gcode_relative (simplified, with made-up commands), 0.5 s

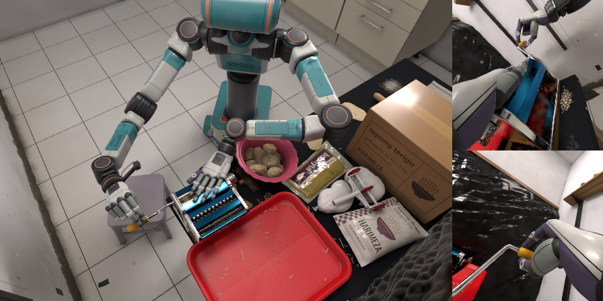R 873 -164 180, 56 72 -40, 39 20 90, 16, tips 14 31 121, 23 62 122, 6 64 123, -7 29 64, -17 31 56. L 691 -27 61, 46 -11 -88, -83 29 -47, 26, tips 55 -104 74, 27 -140 92, 4 -150 96, -18 -141 93, -39 -120 81. Camera 1139 115 976, -55 -10 -83, -18 98 0

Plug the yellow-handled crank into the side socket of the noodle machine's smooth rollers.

T1 G91 G1 X-5.6 Y1.6 Z4.4 A-1.4 B-1.6 C-0.8 S1.8
T2 G91 G1 X0.0 Y0.0 Z0.0 A0.0 B0.0 C0.0 S11.3
T2 M100 (ring) -1.0 0.0 -0.6
